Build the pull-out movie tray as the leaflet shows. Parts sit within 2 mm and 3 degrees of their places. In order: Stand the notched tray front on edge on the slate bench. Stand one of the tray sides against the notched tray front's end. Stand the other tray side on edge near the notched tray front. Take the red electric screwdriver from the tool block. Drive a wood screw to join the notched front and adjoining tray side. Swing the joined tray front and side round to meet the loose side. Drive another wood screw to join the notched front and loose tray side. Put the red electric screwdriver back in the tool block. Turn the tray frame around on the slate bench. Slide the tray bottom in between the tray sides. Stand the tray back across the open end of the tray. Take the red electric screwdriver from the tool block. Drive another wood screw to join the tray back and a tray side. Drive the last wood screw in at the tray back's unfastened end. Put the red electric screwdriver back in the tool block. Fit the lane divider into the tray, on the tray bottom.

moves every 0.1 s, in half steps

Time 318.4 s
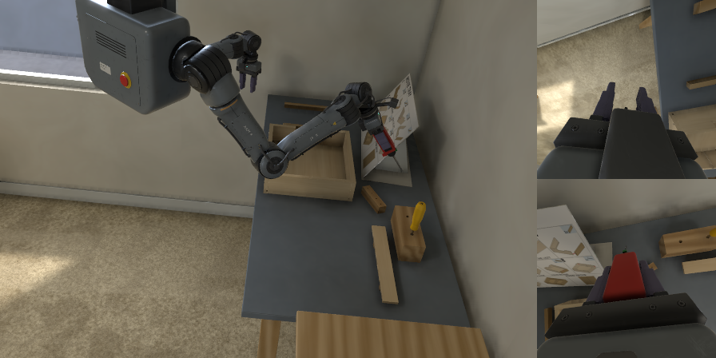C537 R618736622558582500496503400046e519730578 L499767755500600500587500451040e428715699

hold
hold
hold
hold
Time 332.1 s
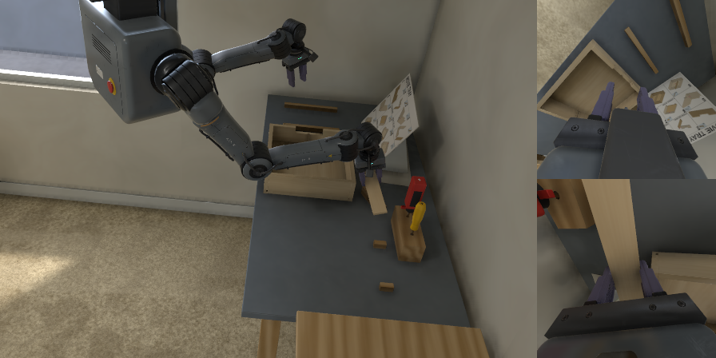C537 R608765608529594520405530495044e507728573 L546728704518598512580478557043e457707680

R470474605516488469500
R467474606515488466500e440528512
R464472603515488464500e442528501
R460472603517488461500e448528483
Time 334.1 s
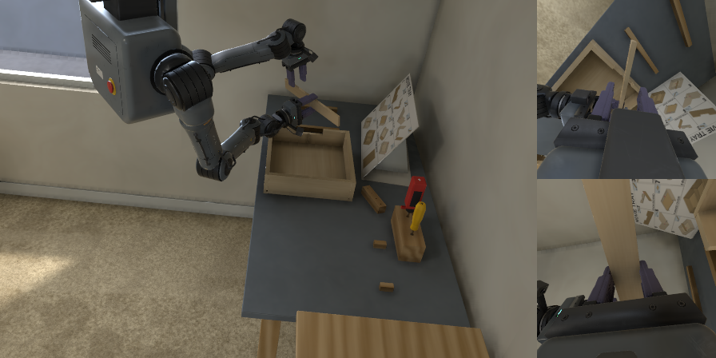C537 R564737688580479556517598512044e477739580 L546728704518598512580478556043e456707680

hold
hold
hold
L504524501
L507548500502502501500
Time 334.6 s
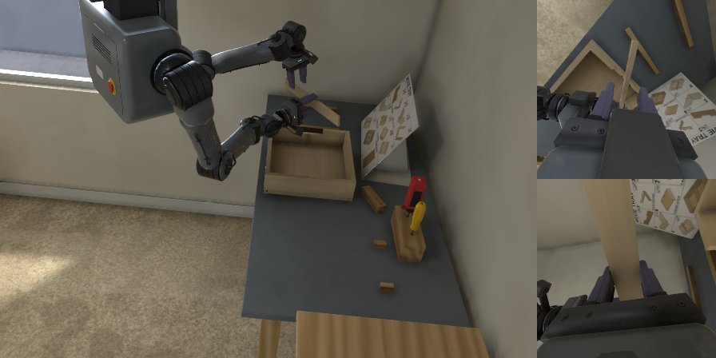C537 R564737688580479556517598512044e477738581 L547732705517598512580479556043e456707679

L507550500
L508536503
L505520504
hold
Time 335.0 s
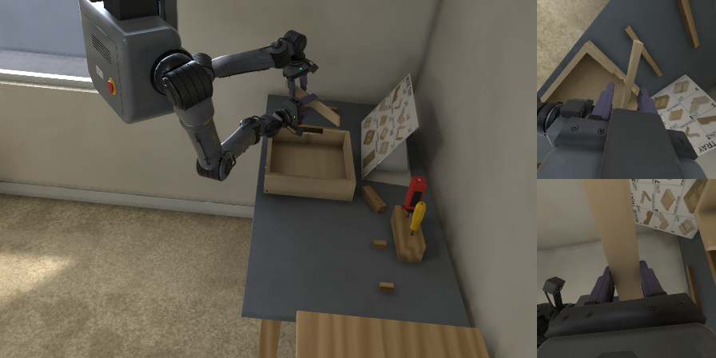C537 R564737688580479556517598512044e477738581 L548739705517598513581479555043e456709677

hold
L500500500500500500460
L500500500500500500460
L500500500500500500460
L500500500500500500460
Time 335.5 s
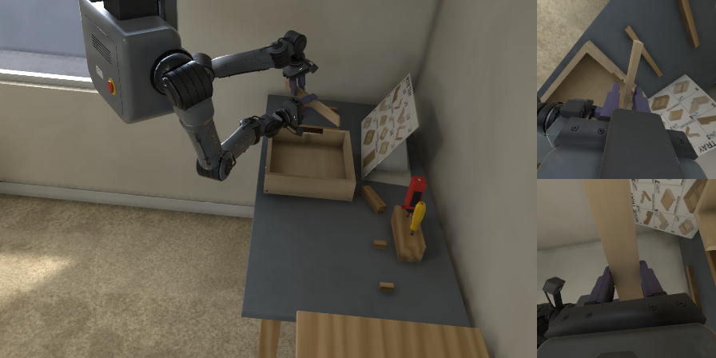C537 R564737688580479556517598512044e477738581 L548739705517598513581478555019e456709677

hold
hold
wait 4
R500500500500500500526
hold
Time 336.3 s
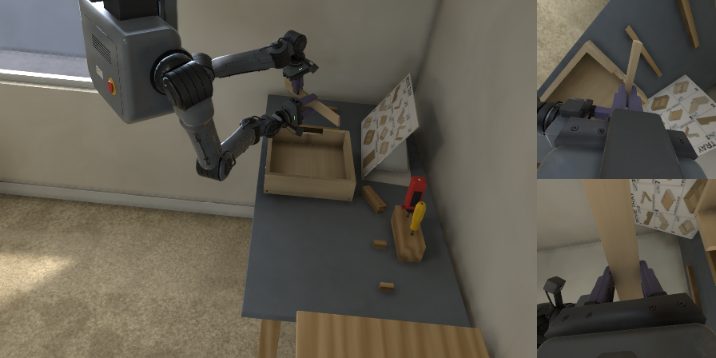C537 R564737688580479556517598512044e477738581 L548739705517598513580479556007e456709677

hold
hold
hold
hold
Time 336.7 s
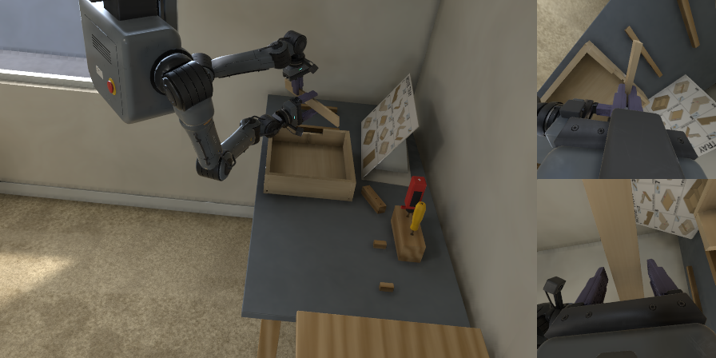C537 R564737688580479556517598512070e477738581 L548739705517598513581479555007e456709677

R494502495
R481506488
R464510475
R446514462
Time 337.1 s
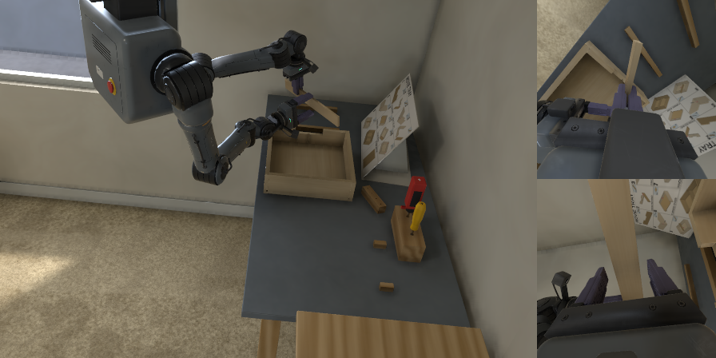C537 R558739684580479556517598512070e474740577 L548739705517598513581479555007e456709677

R446504459 L500508510
R463478462 L501524526
R481468475 L501526528
L501512516
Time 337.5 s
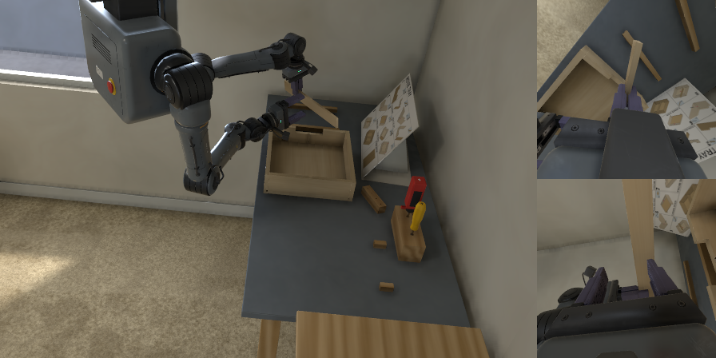C537 R551735677580479556517598512070e469743567 L548743709517598513581479555007e456709677

hold
R500500500
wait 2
B500500499
B500503492
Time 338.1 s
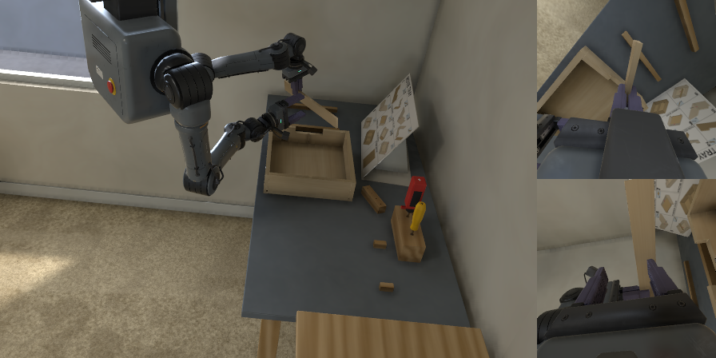C537 R551735676580479556517598512070e469743567 L548743709517598513581479555007e456709677

B500508478
B500514462
B500519448
B500523439
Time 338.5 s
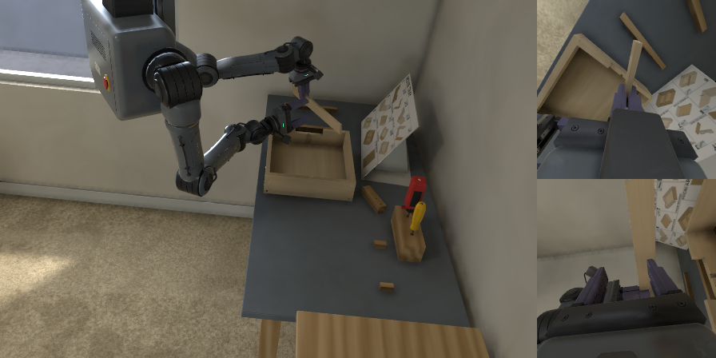C537 R555735666586479547518598510070e462743566 L556743699518598511586479546007e461709677

B501524433
B501524432
B501524435
B500521441
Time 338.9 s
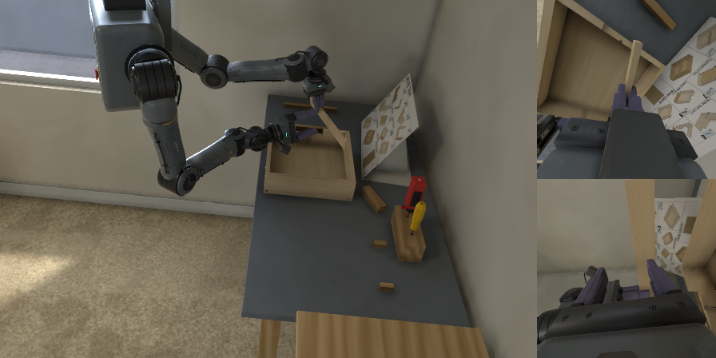C537 R561735646593479529520598506070e449743567 L568743678520598507594479528007e471709676

B500517452
B500513465
B500507481
hold
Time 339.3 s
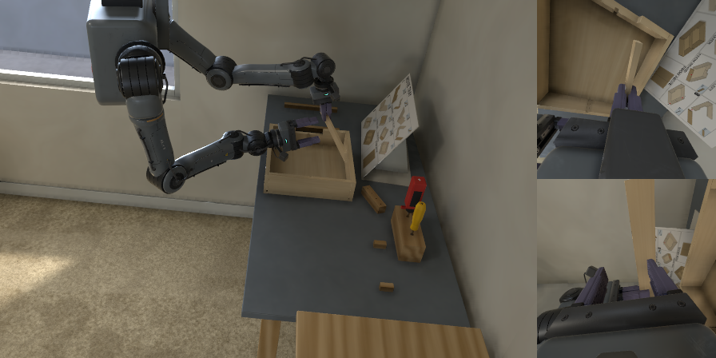C537 R562735635596479518521598504070e442743569 L573743666521598505596479517007e476709674

hold
L492514507499506504500 B500500500
L484532518500512510500
L476554532499518517500
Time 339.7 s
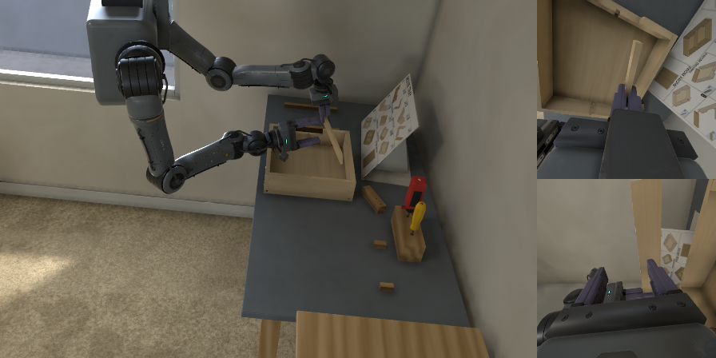C537 R562735634596479518521598504070e442743569 L571746668518598504598482513007e475710675

L468568539499522522500
L465572539497522520500
L469566537498520516500
L478546529499514512500
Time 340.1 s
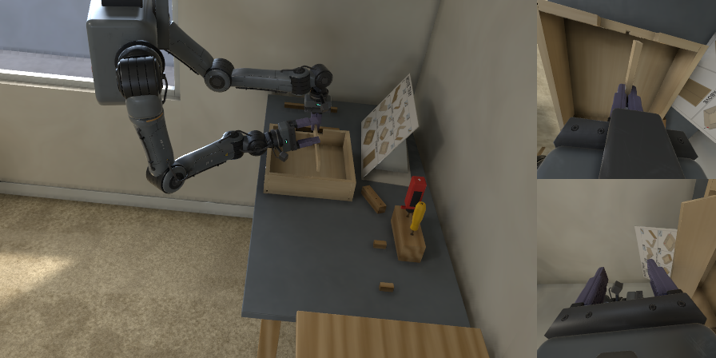C537 R562735634596479518521598504070e442743569 L564761676503600501600497496007e473712677

L487528518500508507500
L495512506
hold
hold
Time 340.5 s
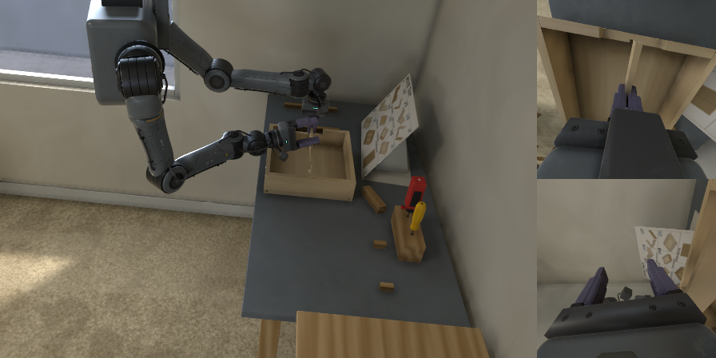C537 R562735634596479518521598504070e442743569 L562765678500600501600500493007e473713678

hold
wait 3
L502508504499498502500
L505516506499496502500
L502516504
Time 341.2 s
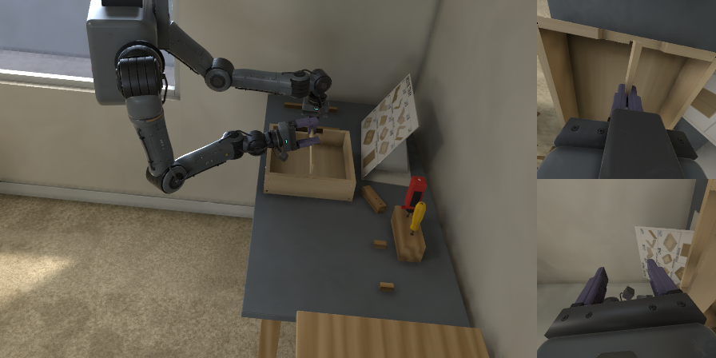C537 R562735634596479518521598504070e442743569 L563767679499600501600501494007e474712678

L500514500
hold
L500502500
L499500502500502500500
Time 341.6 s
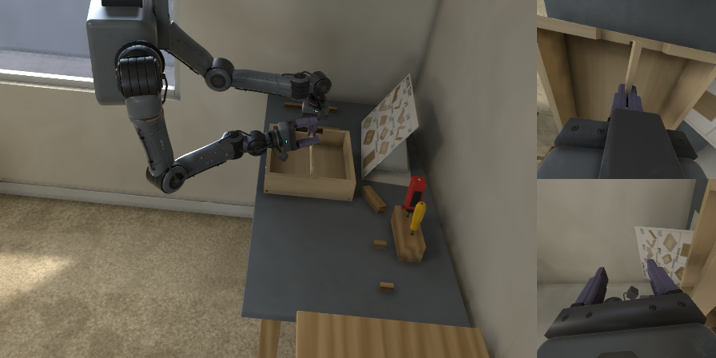C537 R562735634596479518521598504070e442743569 L563769679499600501600501494007e474712678

L497500500500504500500
L497500500
L498502499500502500500
L500508497
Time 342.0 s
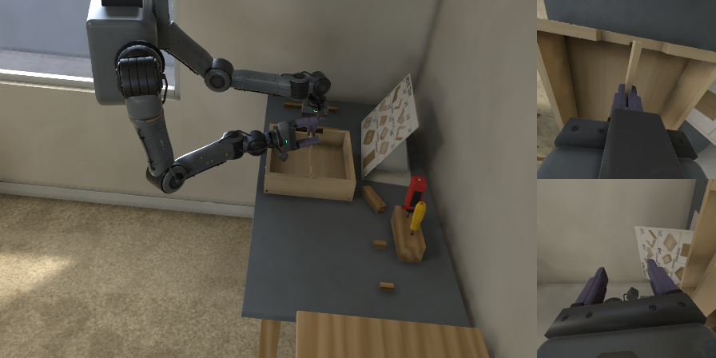C537 R562735634596479518521598504070e442743569 L562769679500600501600500492007e473713678

L501514496497498500500
L501518496
L502518494
L499520494499498502500
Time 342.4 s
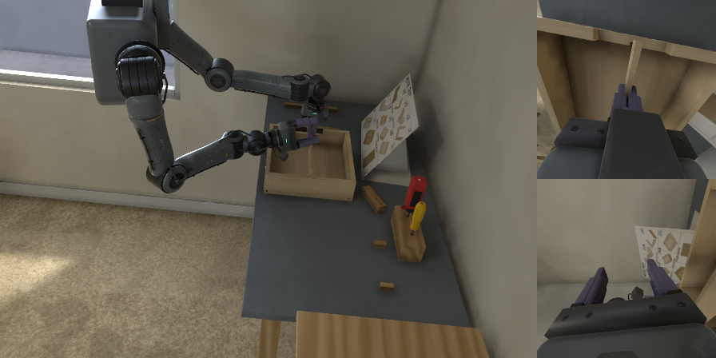C537 R562735635596479518521598504070e442743569 L563773679499600500600501493007e474712677

L499518494
L499512494498498499500
L498504496
L496504499
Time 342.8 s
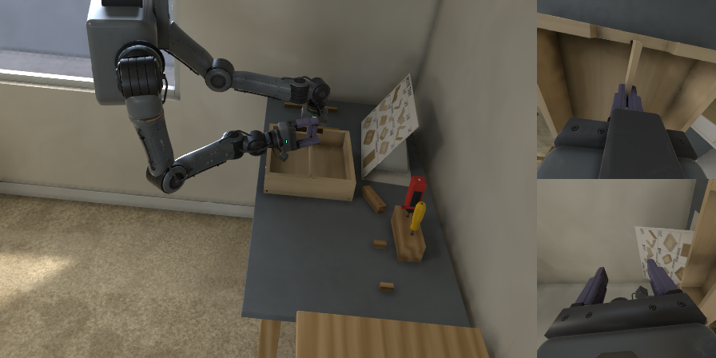C537 R562735634596479518521598504070e442743569 L563775678500600500600500494007e474712677

L494504501499498502500
L493504500499496502500
L493502500
L493502500
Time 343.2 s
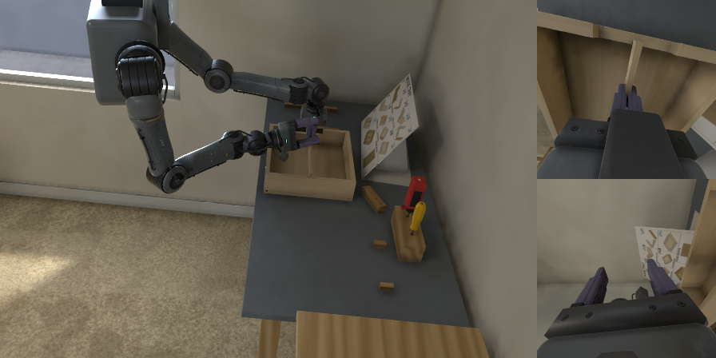C537 R562735634596479518521598504070e442743569 L562775678500600500600500495007e473713677

L494502501
L496504502497498500500
hold
L497504500
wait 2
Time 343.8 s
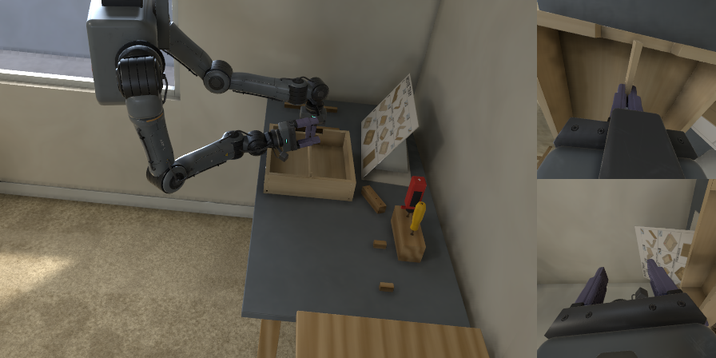C537 R562735634596479518521598504070e442743569 L561775678500600500600500496007e472714677

L499508502499500502500
L500512503
L503514502
L503518502497502500500
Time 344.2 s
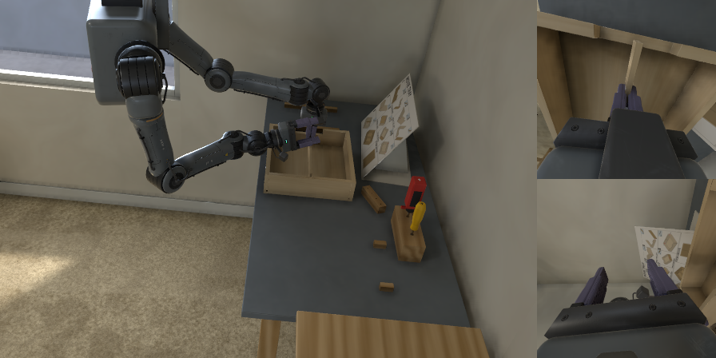C537 R562735634596479518521598504070e442743569 L562775678499600501600501495007e474712677

L500500500500500500500
L497498500496498499500
hold
hold
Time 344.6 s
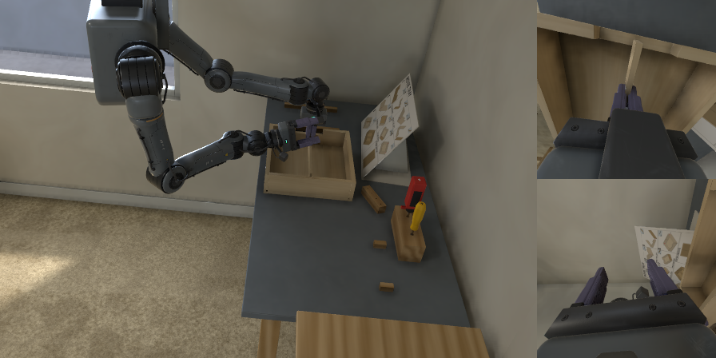C537 R562735635596479518521598504070e442743569 L562775678499600500600501495007e473713677

L501500498500500500500
hold
L501498498498500499500
L502492501
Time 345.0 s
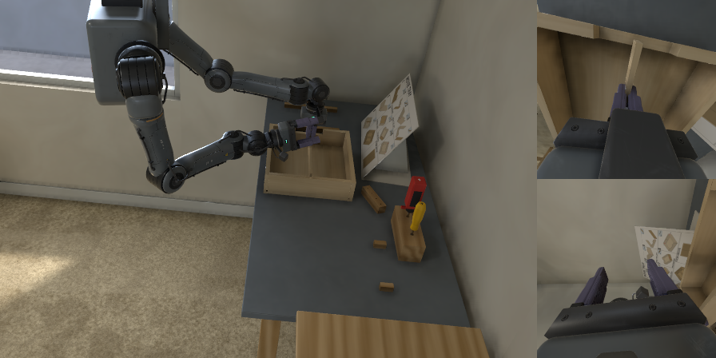C537 R562735634596479518521598504070e442743569 L562775678499600500600501495007e473713677

L502486501497502500500
L502478501
L502470504498500499500
L500468503
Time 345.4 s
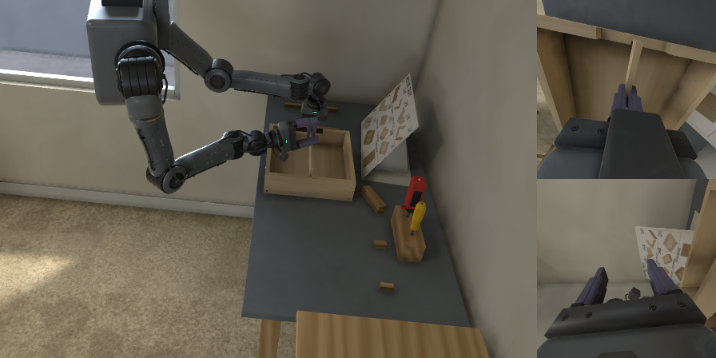C537 R562735634596479518521598504070e442743569 L562770679500600499600500495007e473713677

L500470503
L502476501
L502484501
L500492500
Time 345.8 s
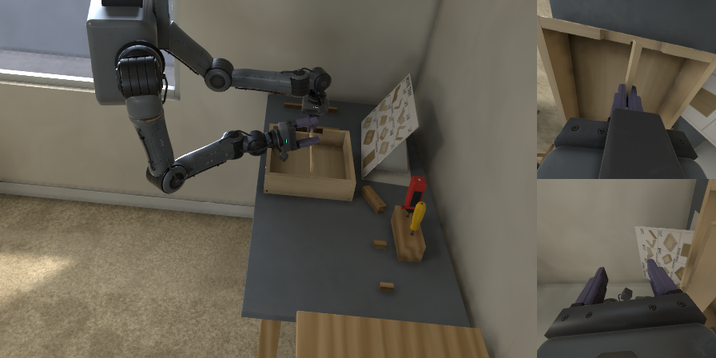C537 R562735634596479518521598504070e442743569 L562765679500600499600500495007e473713678

hold
L501500498498502499500
hold
hold
hold
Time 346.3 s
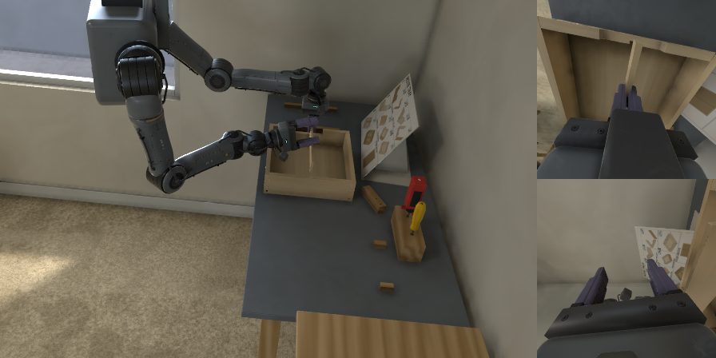C537 R562735634596479518521598504070e442743569 L562765679500600499600500494007e473713678

L503508500500498503500
L504516498
L504518498502500501500
L503514500
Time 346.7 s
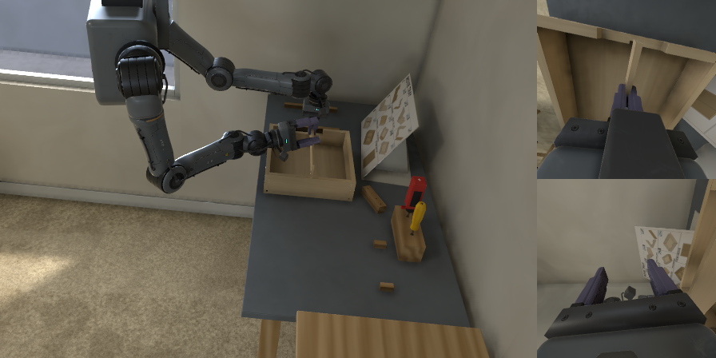C537 R562735634596479518521598504070e442743569 L563768679499600499600501495007e474711678

L500508500
L499502502500502500500
L497500500
L497500500500504500500
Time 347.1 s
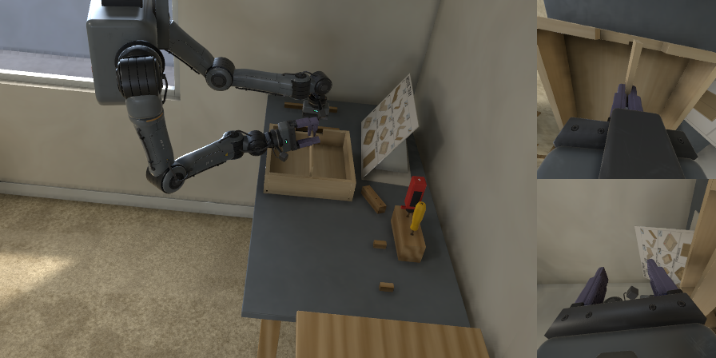C537 R562735634596479518521598504070e442743569 L563769679499600500600501494007e474711677

hold
hold
L500506497
L501516496498498499500
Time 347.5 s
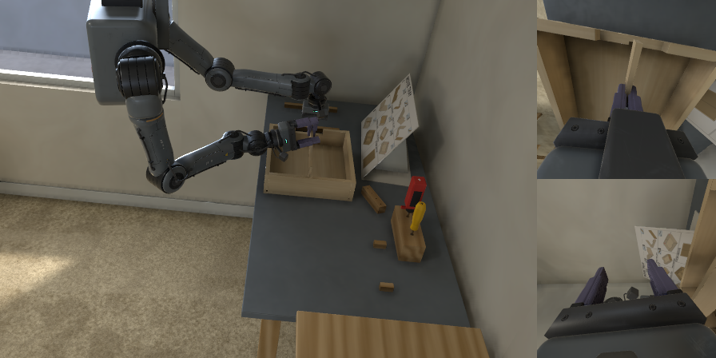C537 R562735634596479518521598504070e442743569 L563770679499600500600501492007e474712677

L501520496497498500500
L500520493497498500500
L500518493
L500518493
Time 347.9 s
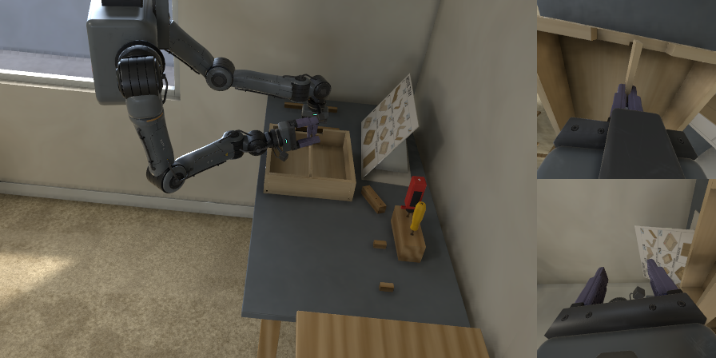C537 R562735635596479518521598504070e442743569 L563774679499600498600501493007e474711677

L499512494
L498502499498498499500
L496502502
L494502501
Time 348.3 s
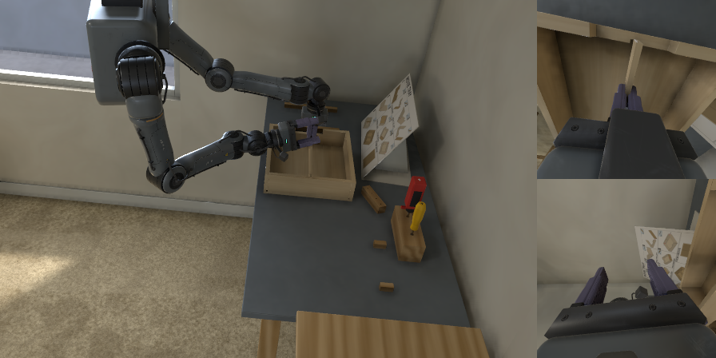C537 R562735634596479518521598504070e442743569 L563775678500600499600500494007e474712676

L494502501499498502500
L494502501
L496502499499498502500
L496502499499496502500
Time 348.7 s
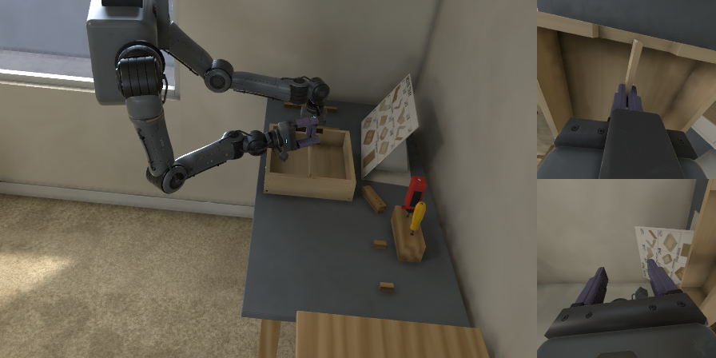C537 R562735634596479518521598504070e442743569 L562775678499600499600501495007e473713676

L496502499
hold
hold
L498502499497500500500
L500506500
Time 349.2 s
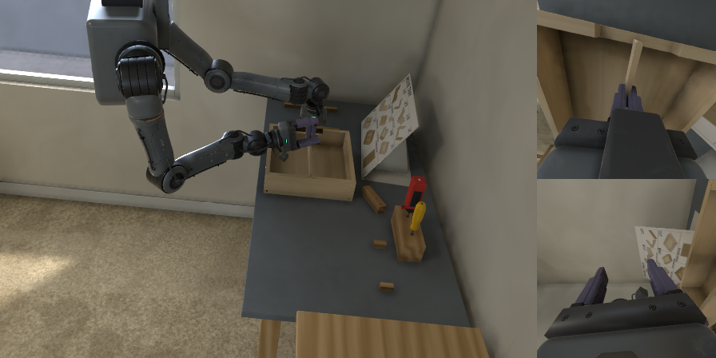C537 R562735634596479518521598504070e442743569 L562775678499600499600501496007e473713676

L502510501
L504514501498502499500
L504516501
L500498500497500500500
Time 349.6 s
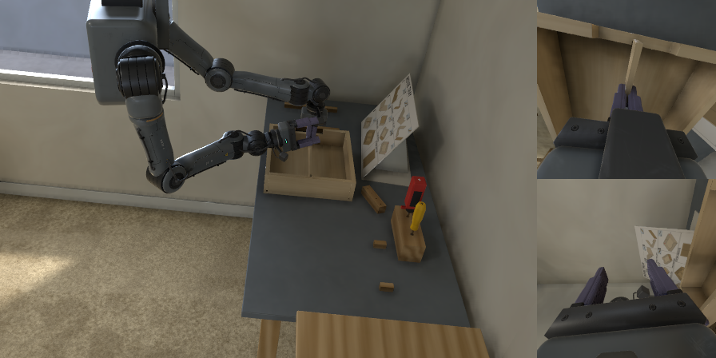C537 R562735634596479518521598504070e442743569 L562775678499600501600501495007e474712676

hold
hold
hold
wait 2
L503492500498500499500
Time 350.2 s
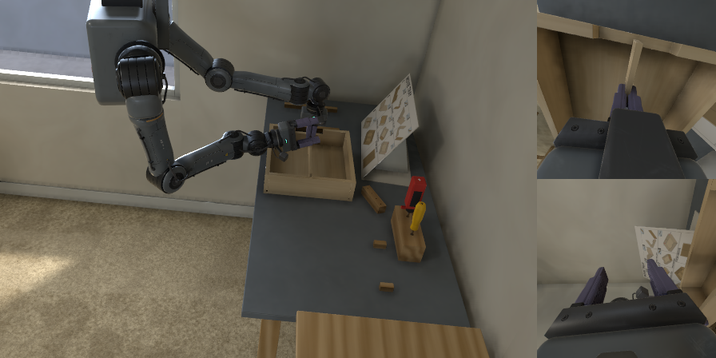C537 R562735634596479518521598504070e442743569 L562775678499600500600501495007e474712676

L502484501
L500476503
L500470503
L503468502
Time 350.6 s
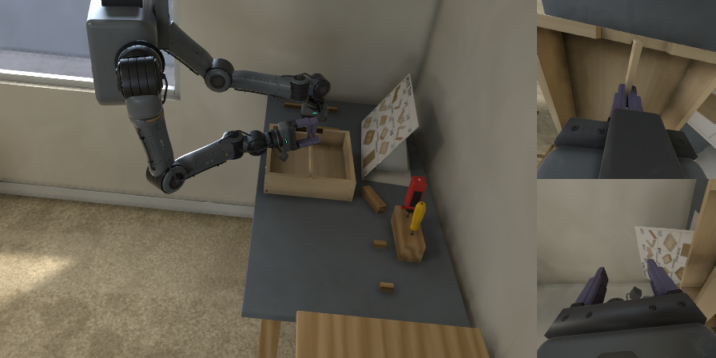C537 R562735634596479518521598504070e442743569 L562770679499600499600501495007e473712677

L503470502
L502476501499500502500
L499486502
L500494500
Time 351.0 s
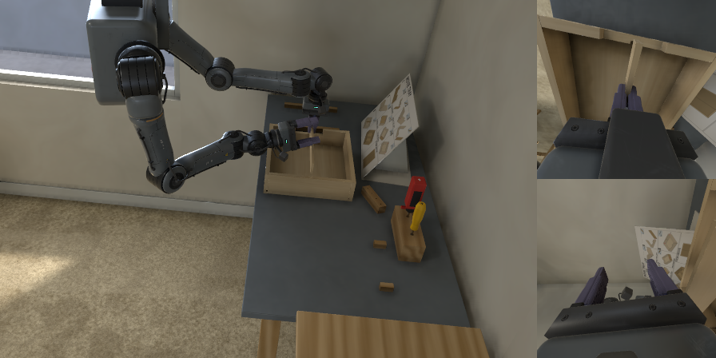C537 R562735634596479518521598504070e442743569 L562765679498600499600502495007e474712678

L500498500
hold
hold
hold
L503508500498500499500
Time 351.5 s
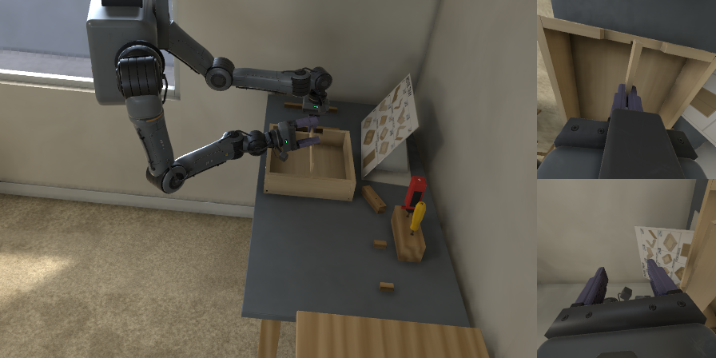C537 R562735634596479518521598504070e442743569 L562765679499600499600501495007e474712678

L504516498
L503518500
L500514500
L500508500
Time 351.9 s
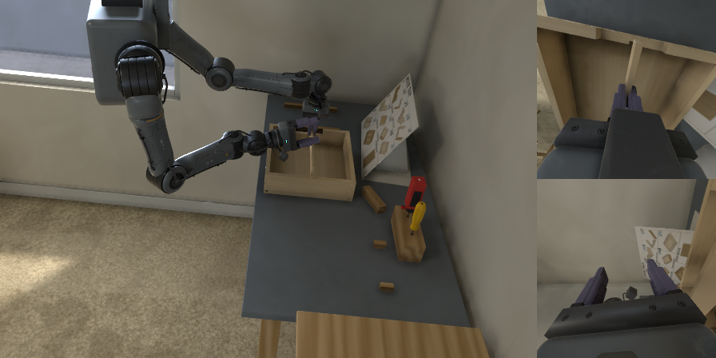C537 R562735634596479518521598504070e442743569 L563769679499600498600501495007e474711677

L498502499500502500500
hold
L499500502500502500500
L499500502500504500500
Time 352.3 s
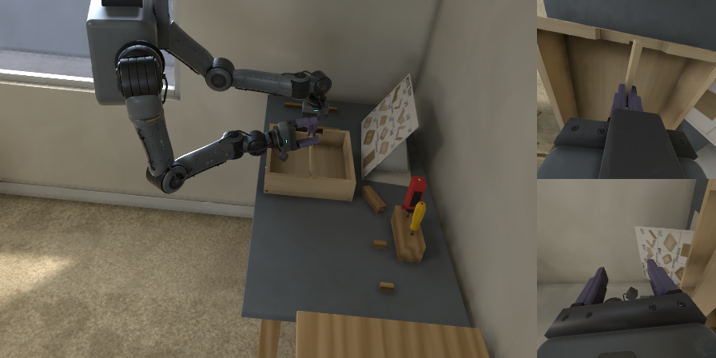C537 R562735634596479518521598504070e442743569 L563769679499600499600501493007e474712677

L497502500
L500508497498500499500
L501516496
L501518496497498500500
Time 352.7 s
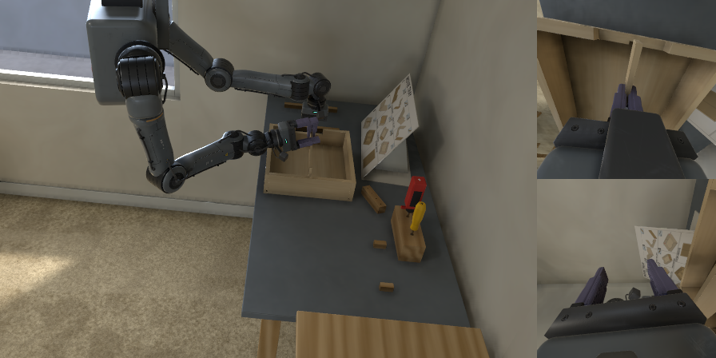C537 R562735635596479518521598504070e442743569 L563771679499600498600500492007e474712677

L500518493
L500518493
L499518494500498500500
L498512493
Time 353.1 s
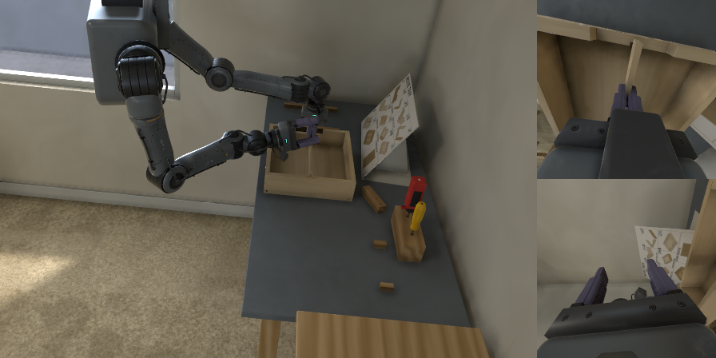C537 R562735635596479518521598504070e442743569 L563775679499600497600501494007e474712677

L498504493500498500500
L497502498
L496502502497498500500
L494502501
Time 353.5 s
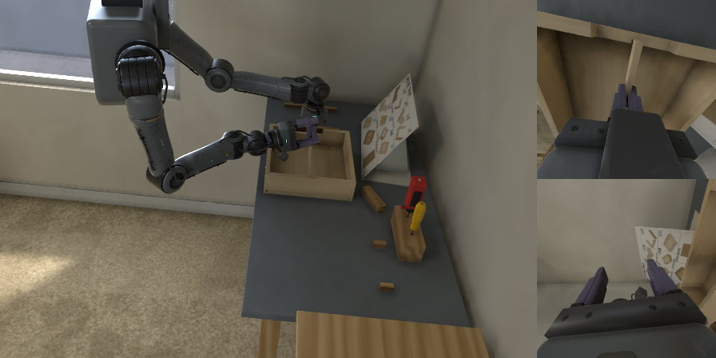C537 R562735634596479518521598504070e442743569 L562775678500600498600500495007e474712676

hold
L494504501499496502500
L494502501
hold
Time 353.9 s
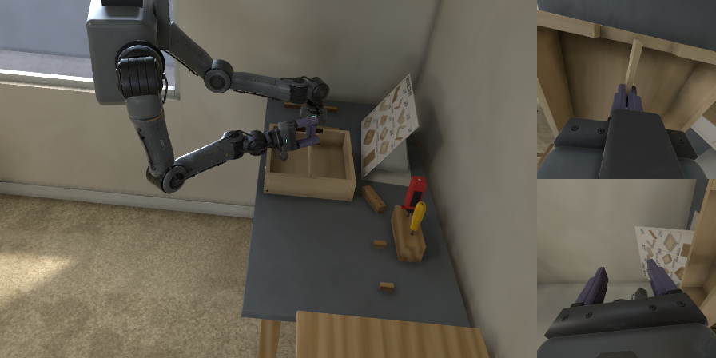C537 R562735634596479518521598504070e442743569 L562775678499600498600501496007e473713676

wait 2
L498504499
L500508500497500500500
L502512501498502499500
L504516501
